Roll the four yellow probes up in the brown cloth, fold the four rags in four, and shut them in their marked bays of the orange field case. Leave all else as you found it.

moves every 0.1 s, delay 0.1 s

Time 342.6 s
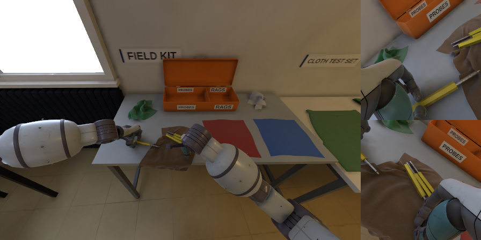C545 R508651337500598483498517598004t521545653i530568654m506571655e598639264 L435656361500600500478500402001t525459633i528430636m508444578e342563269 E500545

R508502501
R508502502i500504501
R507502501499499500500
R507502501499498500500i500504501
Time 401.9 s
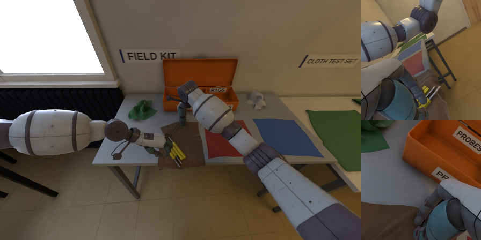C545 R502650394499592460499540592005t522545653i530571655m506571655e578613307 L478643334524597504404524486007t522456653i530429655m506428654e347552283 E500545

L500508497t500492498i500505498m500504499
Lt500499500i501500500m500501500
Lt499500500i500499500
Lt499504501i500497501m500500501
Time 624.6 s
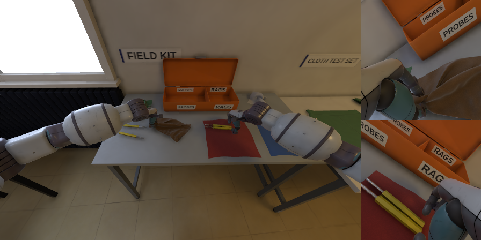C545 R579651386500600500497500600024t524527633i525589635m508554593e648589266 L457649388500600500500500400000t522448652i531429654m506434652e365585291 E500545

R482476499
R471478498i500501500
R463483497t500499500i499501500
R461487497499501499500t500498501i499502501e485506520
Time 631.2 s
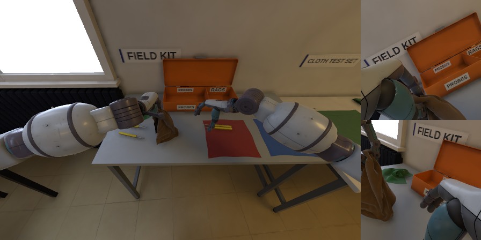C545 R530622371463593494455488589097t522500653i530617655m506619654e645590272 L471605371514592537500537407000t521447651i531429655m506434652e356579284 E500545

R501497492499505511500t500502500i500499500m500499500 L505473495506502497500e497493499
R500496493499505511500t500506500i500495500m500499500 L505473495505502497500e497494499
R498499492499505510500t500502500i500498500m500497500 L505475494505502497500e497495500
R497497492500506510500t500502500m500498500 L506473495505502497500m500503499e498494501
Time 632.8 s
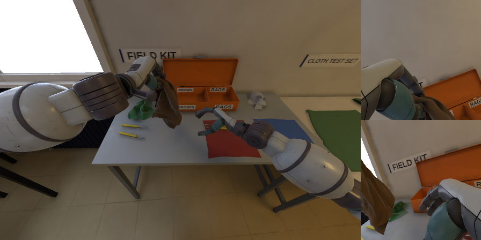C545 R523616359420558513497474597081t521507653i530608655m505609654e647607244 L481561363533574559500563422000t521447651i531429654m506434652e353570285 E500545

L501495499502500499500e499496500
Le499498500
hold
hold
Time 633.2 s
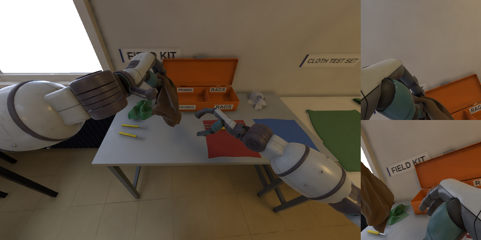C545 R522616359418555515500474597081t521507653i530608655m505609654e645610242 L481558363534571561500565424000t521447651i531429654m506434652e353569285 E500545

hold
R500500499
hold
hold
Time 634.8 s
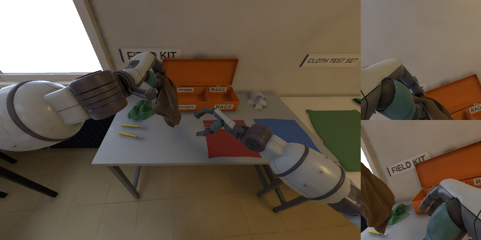C545 R521616358417554514500476597080t521508653i530608655m505608654e645611242 L481558363534571561500565424000t521447651i531429654m506434652e353569285 E500545

R484503501494498510500t500502500i500498500
R481503501493498511500t500499500m500499500
R479503501493498511500t500501500i500498500e489508509
R478504500494499511500t500505500i500496500m500498500e487511508
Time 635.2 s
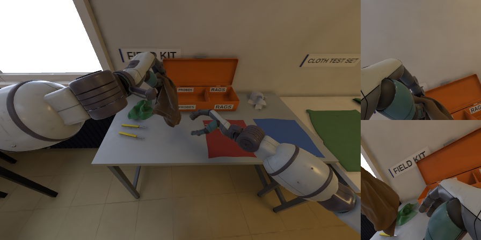C545 R513616359409542507501484599071t521512654i530604655m505605654e640615246 L481558363534571561500565424000t521447651i531429654m506434652e353569285 E500545

R478502500495499510500t500499500i500499500m501500500e486513507
R479503501495499508500t500504500i500497500m500498500e483516506
R478500501495499506500t500499500i500501500m500498500e481517505
R478500500496500505500t500500499e480518504
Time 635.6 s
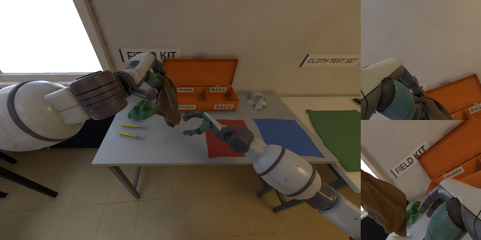C545 R505617359405531503500491600068t521514654i530601655m506604654e636619248 L481558363534571561500565424000t521447651i531429654m506434652e353569285 E500545

R478501500496500505500t500499500i500501500m500498500e479519503
R478500500497500504500
R481499500497500503500t500501500i500499500
R484500500498500503500t500501500m500499500
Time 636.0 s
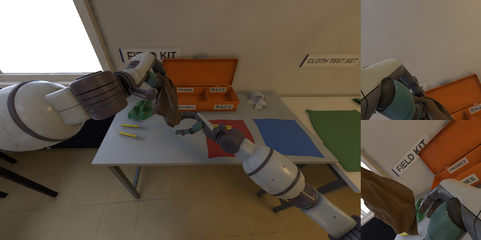C545 R496617359403524501500497600067t521514653i530602655m506602654e627626250 L481558363534571561500565424000t521447651i531429654m506434652e353569285 E500545

R488500500498500502500
R491500500499500502500
hold
hold
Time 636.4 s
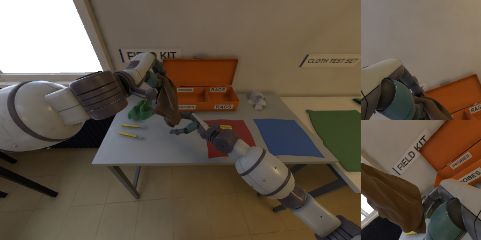C545 R491617359402521500500500600065t521515653i530601655m506601654e622631251 L481558363534571561500565424000t521447651i531429654m506434652e353569285 E500545

hold
Rt500503500i500497500m500497500
Rt500507500i500495500m500498500
Rt500501500i500499500m500499500
Rt500503500i500498500m500498500
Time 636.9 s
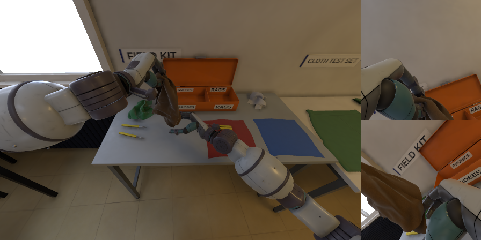C545 R490617359402521500500500600060t522518653i530598655m506599654e621631251 L481558363534571561500565424000t521447651i531429654m506434652e353569285 E500545

Rt500510499i500493499m500495499
R500499500t500502500i500497500m500497500
Rt500504500i500497500m500498500
Rt500496500i500502500
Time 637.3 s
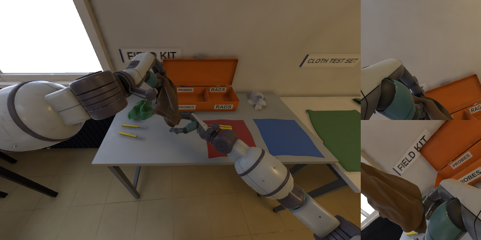C545 R490617359402521500500500600050t522524653i530593654m506596654e621631251 L481558363534571561500565424000t521447651i531429654m506434652e353569285 E500545

Rt500499500i500499500m500499500
Ri501500500m500501500
R501499500t500507499i500496500m500498500
Rt500501500i500499500m500499500
Rt500502500i500499500
Rt500498500m500498500
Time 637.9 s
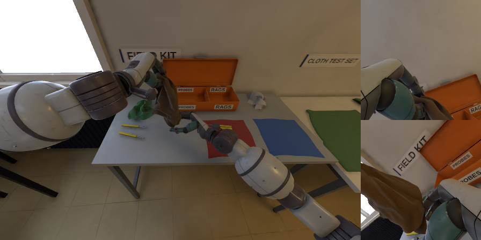C545 R491616359402521500500500600047t521525653i530591654m506594654e622631251 L481558363534571561500565424000t521447651i531429654m506434652e353569285 E500545

Rt500500501i500499500m500499500
Rt500502500i500497500m500496500
Rt500506500i500497500m500499500
Rt500501500i500500501
Rt500501500i500498500m500497500
Rt500501500i500497500m500496500
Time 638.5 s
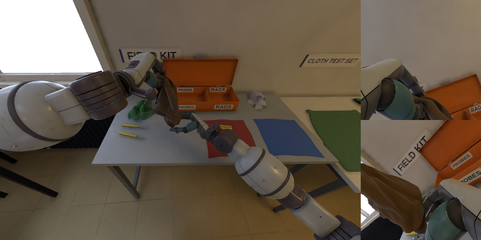C545 R491616359402521500500500600041t521529653i530589655m506591654e622631251 L481558363534571561500565424000t521447651i531429654m506434652e353569285 E500545

R500499500t500502500m500496500
Rt500506499i500496499m500499500
Rt501513497i500492498m500497499
Rt500501500i500498500m500498500
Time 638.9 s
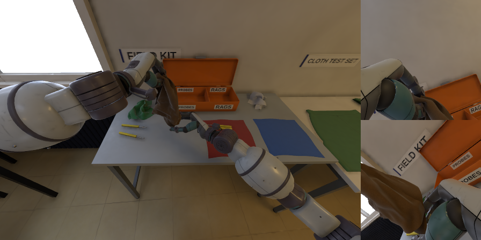C545 R491616359402521500500500600035t522530653i530586654m506587654e622631251 L481558363534571561500565424000t521447651i531429654m506434652e353569285 E500545

Rt500499500m500499500
R501500500499500500500t500508498i500495499m500497499
Rt500499501i500500501m500498501
Rt500502500i500498500m500499500
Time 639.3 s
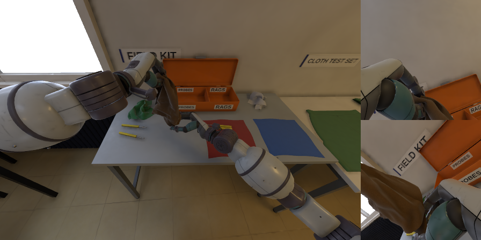C545 R491616359402521500500500600026t522536652i530582654m506585654e622631251 L481558363534571561500565424000t521447651i531429654m506434652e353569285 E500545

Rt501510498i500493498m500496499
Rt500499501i500499500m500498500
R500499500t500497501m500501501
Rt500504499i500497500m500498500
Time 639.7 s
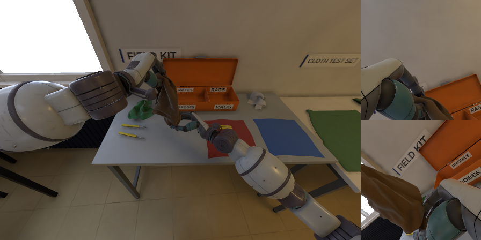C545 R491616359402521500500500600015t522543651i530576653m506581653e622631251 L481558363534571561500565424000t521447651i531429654m506434652e353569285 E500545

Rt499497501i500501501m500498501
Rt500502500i500499500m500499500
Rt499496502i500501501
Rt500499501i500499500m500497500
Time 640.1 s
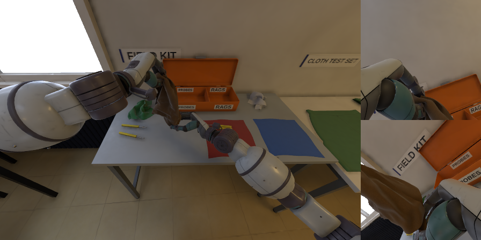C545 R491616359402521500500500600019t522540652i530578654m506581654e622631251 L481558363534571561500565424000t521447651i531429654m506434652e353569285 E500545

Rt501508498i500494498m500496499
Rt500501500i500499500m500499500
R500499500t500501500i500498500m500498500
Rt499497501i500503501m500501501
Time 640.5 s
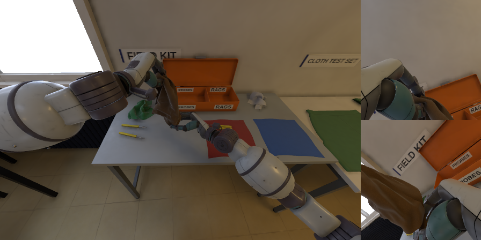C545 R491616359402521500500500600014t522542653i530575654m506578654e622631251 L481558363534571561500565424000t521447651i531429654m506434652e353569285 E500545

Rt501510497i500494498m500496499
Rt499500500i500500501m500499500
Rt499500500i500501500
Rt501508498i500496498m500497499
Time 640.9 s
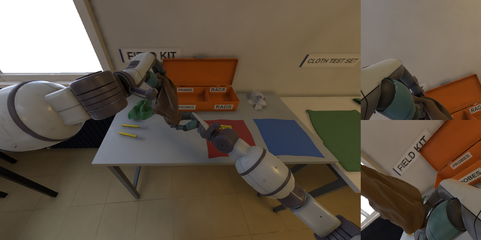C545 R491615359402521500500500600009t522545652i530574654m506576654e622631251 L481558363534571561500565424000t521447651i531429654m506434652e353569285 E500545

Rt502519493i499488495m500493497
Rt500496501i500502501m500500501
Ri500507503m500499502
R501500500t500498501i500502501m500502501
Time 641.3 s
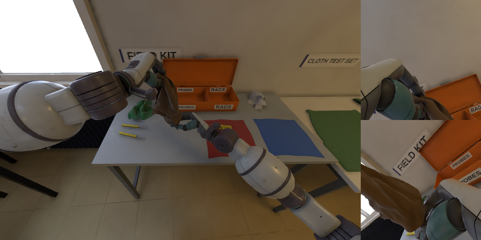C545 R491615359402521500500500600003t522548651i529572653m506573654e622631251 L481558363534571561500565424000t521447651i531429654m506434652e353569285 E500545

Rt501514496i500492497m500496498
Rt500498501i500499500m500499500
Rt499494502i500502501m500501501
Rt500504499i500497499m500499499
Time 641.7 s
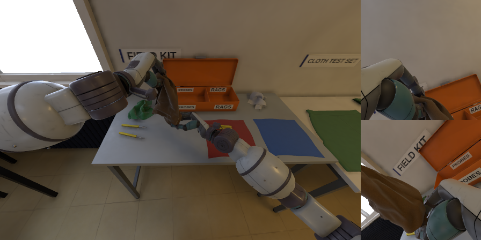C545 R491615359402521500500500600002t522549652i530572654m506572654e622630251 L481558363534571561500565424000t521447651i531429654m506434652e353569285 E500545

Rt502519493i500489496m500494497
Rt502520493i500488496
R500499500t503521491i500487495m500494498
Rm500494498
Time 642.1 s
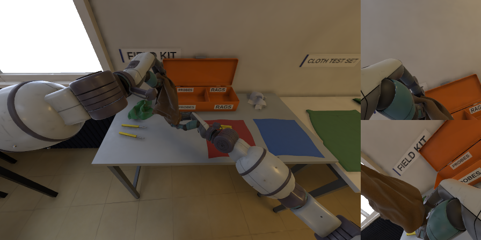C545 R491615359402521500500500600000t521553650i530570653m506569652e622630251 L481558363534571561500565424000t521447651i531429654m506434652e353569285 E500545

Rt504519492i499486495
Rm501494498
Rt504519492
Ri499485494
Rt504520491m500493497
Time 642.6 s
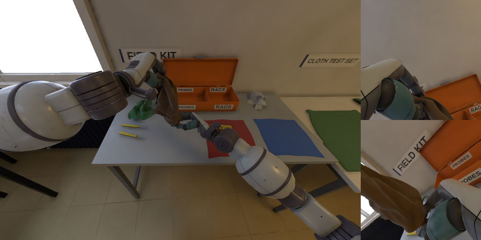C545 R491615359402521500500500600000t521555650i531569653m506568653e622630251 L481558363534571561500565424000t521447651i531429654m506434652e353569285 E500545

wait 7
R503498500501500499500 L499500500
R506495500502500498500i498485494 L497501501499501500500
R511490500503500497500 L495501501499501499500
R515487500503500496500 L494502500500501498500
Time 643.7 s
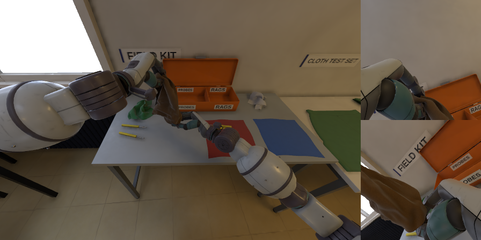C545 R492614359402522500500499600000t521555650i531568653m505567653e623630251 L481559363535572561500564424000t521447651i531429654m506434652e352569284 E500545

R519484500504500496500 L493502499500502498500
R521482500505500495500 L491503500500502498500
R523481500506500495500 L490503501500502498500
R523480500506500495500 L491504501499502497500
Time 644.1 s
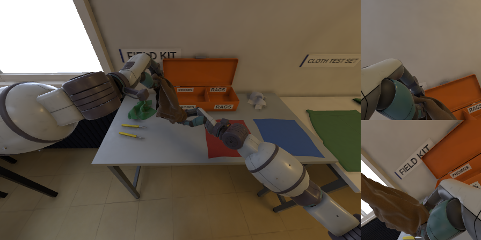C545 R501608359404529503500492600000t521555650i531568653m505567653e632622251 L477560363538571559500564423000t521447651i531429654m506434652e348568278 E500545

R523480500506501494500 L491505500499502497500
R521478500506501494500 L492505500499502497500
R518476500506501493500 L491505500499502497500
R515474501505501493500 L491505501499503497500
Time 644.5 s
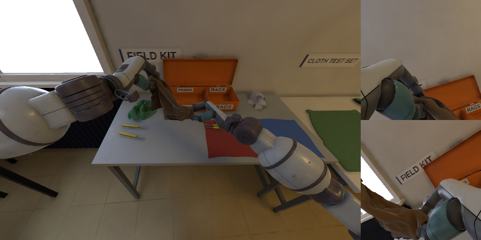C545 R509601359407535506501485599000t521555650i531568653m505567653e638616250 L474561363542570558500563423000t521447651i531429654m506434652e345568273 E500545

R511472501505502493500e511484506 L491506501499503497500
R509471501505502492500e508485508 L491506501499502497500
R507470500506502492500e505487510 L492506500498502497500
R506470501506502492500 L492506500498502498500
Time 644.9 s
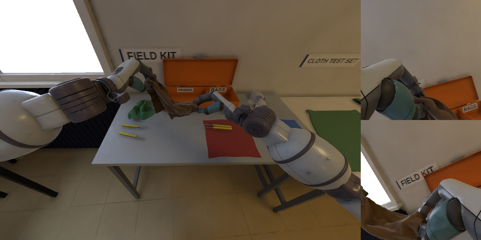C545 R514590359411544511501477597000t521555650i531568654m505567653e642609252 L471564363547569555500562422000t521447651i531429654m506434652e341567267 E500545

R506470501506502492500 L492507500498502498500
R506469501505502492500 L492506501499502497500
R506470501505503492500 L493507501498502497500
R506470501505503492500 L493507500498502497500
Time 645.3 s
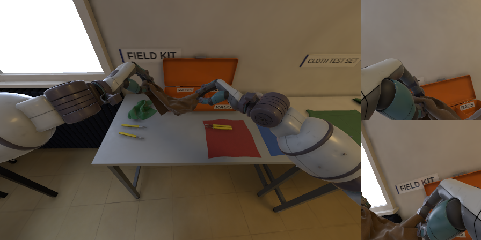C545 R517578360417553518501469595000t521555650i531568654m505567653e644604257 L468566363551569552500560420000t521447651i531429654m506434652e338566262 E500545

R506470501506502492500 L492507500498502497500
R506470501506502492500 L492507500499502497500
R505473501505502493500 L493506501499502498500
R504478501504502494500 L495505501499502498500
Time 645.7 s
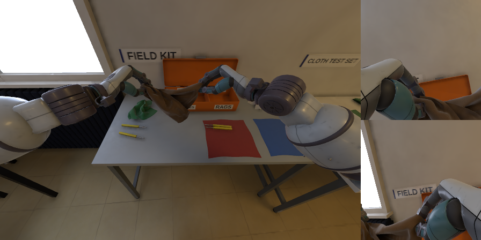C545 R520566361424560525501462592000t521555650i531568654m505567653e645598263 L465569363555568549500558419000t521447651i531429654m506434652e336564257 E500545

R503484501503501495500 L496504501499501498500
R502489500502501497500 L497503500499501499500
R501494500
hold
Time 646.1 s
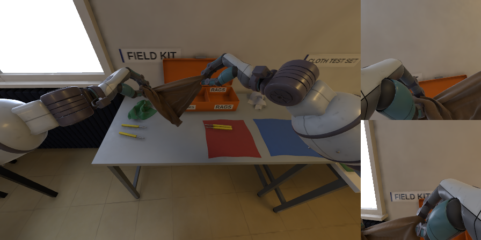C545 R522559361429564530500458591000t521555650i531568654m505567653e646594267 L463571363557567547500557418000t521447651i531429654m506434652e335564254 E500545

hold
hold
hold
hold
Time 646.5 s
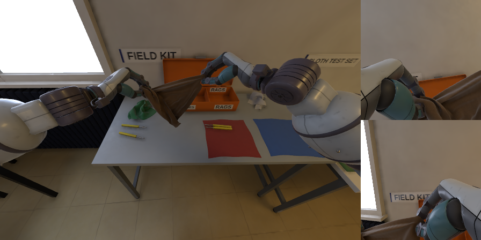C545 R522558361429564530500458591000t521555650i531568654m505567653e645594267 L463571363557568546499557418000t521447651i531429654m506434652e335563254 E500545

hold
hold
hold
hold
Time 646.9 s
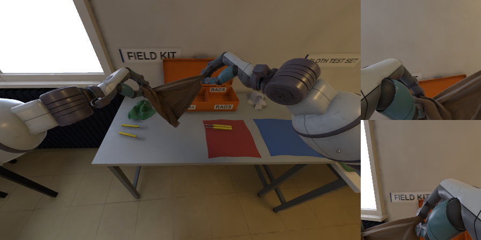C545 R522558361429564530500458591000t521555650i531569654m505567653e646594267 L463571363557568546499557418000t521447651i531429654m506434652e335564254 E500545

hold
hold
hold
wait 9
R498498500e500497503 L501502500499500499500
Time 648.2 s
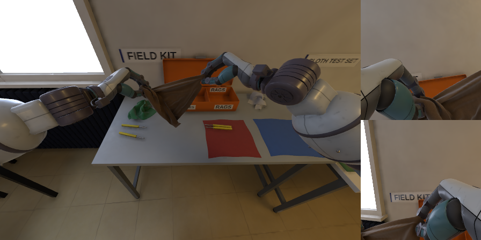C545 R522558361429564530500458591000t521555650i531569654m505567653e646594267 L463571363557568546499557418000t521447651i531429654m506434652e335564254 E500545

R495495500501500500500 L503504500
R490491500502500500500 L505507500498501498500
R486488499503500500500 L507509500497502497500
R482484499504500500500 L509512500496502496500
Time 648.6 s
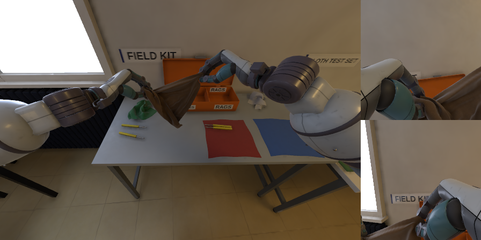C545 R519556361429563531500456590000t521555650i531569654m505567653e644594269 L465573363559567544500555417000t521447651i531429654m506434652e335565255 E500545

R479482499505500500500 L511514500496502496500
R478481500505500500500 L512515500495502496500e504506507
R478481500505500500500 L511514500495502496500
R478481499505500500500 L511514499495502495500
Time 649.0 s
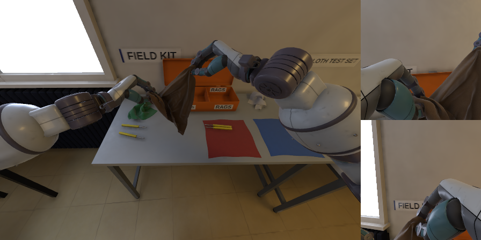C545 R511548361429561535500450587000t521555650i531569654m505567653e637596278 L470578363564566538500550413000t521447651i531429654m506434652e337568257 E500545

R478483499505500500500 L511516499495502495500
R480483499505500500500 L510513500496502496500
R484485500504500500500 L509510500497502497500
R489489499503500500500 L507508499498502498500
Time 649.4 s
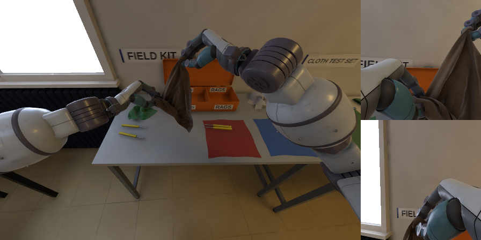C545 R503541361429559539500445583000t521555650i531568654m505567653e629597287 L474584363569565532501544410000t521447651i531429654m506434652e339572260 E500545

R493493500e494497509 L504505499498501499500
R496496499 L502503500
hold
hold
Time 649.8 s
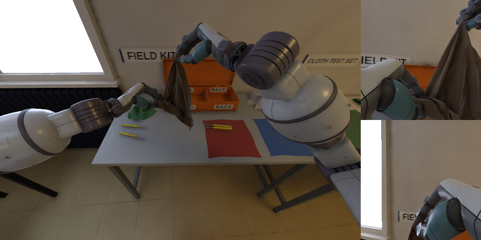C545 R500538361430558540500443582000t521555650i531568654m505567653e625596292 L476586362571564530500542409000t521447651i531429654m506434652e340573261 E500545

hold
hold
L499500500500500499500t502486495i499514495m500502499
Lt501498499i499505498m500496501
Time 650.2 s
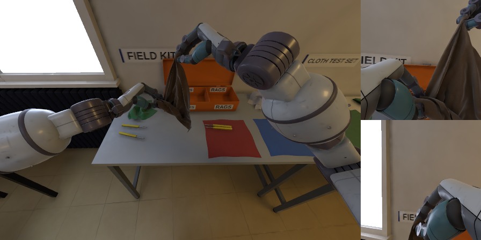C545 R500538361430558540500443582000t521555650i531568654m505567653e625596292 L476586362571564530500542409000t521447651i531429654m506434652e340573261 E500545

Lt500512502i499494500m500489502
Lt500519502i499488500m500484502
Lt501523501i500483500m500483501
Lt500516500i500485500m500487500
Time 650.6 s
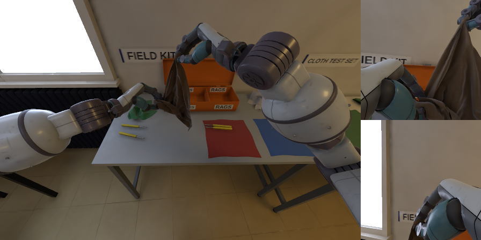C545 R500538361430558540500443582000t521555650i531568654m505567653e625596292 L476586362571564530501542409020t521462653i530421654m506421654e340573260 E500545

Lt500512500i500489500m500489500
Lm500493500
hold
hold
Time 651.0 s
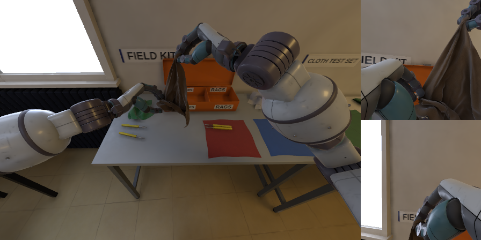C545 R500538361430558540500443582000t521555650i531568654m505567653e625596292 L476586362571564530501542409048t521476653i530408654m506407654e340573260 E500545

hold
hold
hold
hold
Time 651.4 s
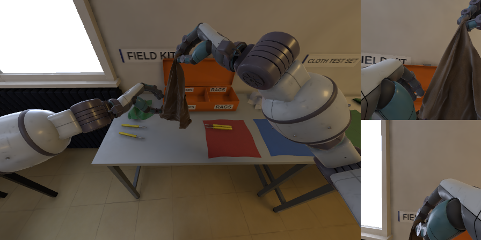C545 R500538361430558540500443582000t521555650i531568654m505567653e625596292 L476586362571564530501542409049t521477653i530407654m506407654e340573260 E500545

hold
hold
L497501499499501499500
L492503499498501498500t500501500i500499500m500499500
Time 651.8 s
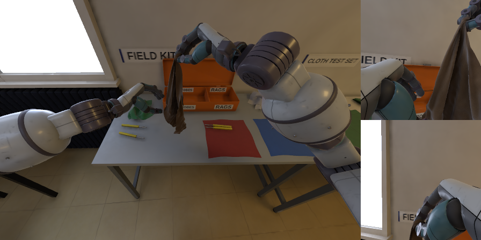C545 R500538361429558540500443582000t521555650i531568654m505567653e625596292 L475586362571563529500542409049t521477653i530407654m506407654e340573260 E500545

L486506499496501496500t500503500i500497500m500497500
L482508498494502495500t500501500i500499500m500499500
L477511497492503493500t500504500i500496500m500496500
L474512497491503492500t500502500i500499500m500499500
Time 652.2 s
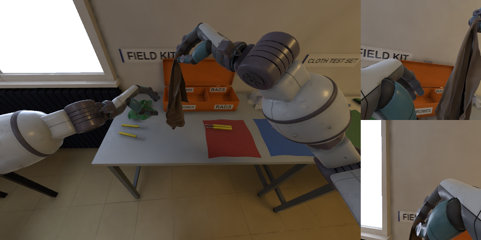C545 R500538361429558540500443582000t521555650i531568654m505567653e625596292 L470588361575561524501536407053t521479653i530405654m506405654e337570256 E500545

L472514497491503491500t500505500i500496500m500496500
L472513497491503492500t500501500i500499500m500499500
L475512497491503493500t500504500i500496500m500496500
L479509497493502494500t500501500i500499500m500499500
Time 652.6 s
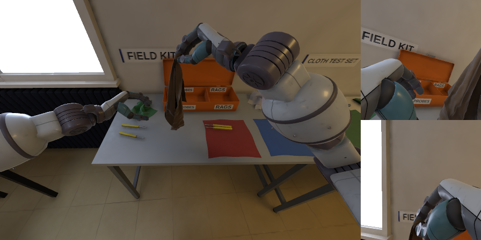C545 R500538361429558540500443582000t521555650i531568654m505567653e625596292 L458594359584553512500523403061t521483653i530402654m506401654e332558247 E500545

L485507497495502495500t500504500i500496500m500496500
L489505499496501497500t501504500i500496500
L494502500498500498500m500497500
L498502500
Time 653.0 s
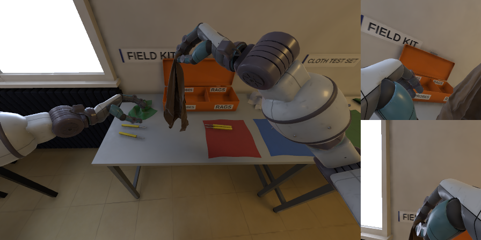C545 R500538361430558540500443582000t521555650i531568654m505567653e625596292 L453596359587549509500518402069t521487653i530397654m506397654e331551246 E500545

hold
hold
hold
hold
